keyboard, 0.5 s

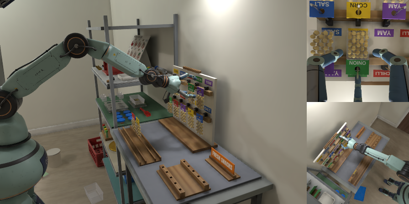R 182 328 1176, 86 38 35, -16 -45 88, 89, tips 0 -49 147, 42 24 147, -51 30 147. Base. Camera 636, -1 31 95, 100 4 0

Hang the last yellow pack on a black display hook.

> a51 r10 s13 x1
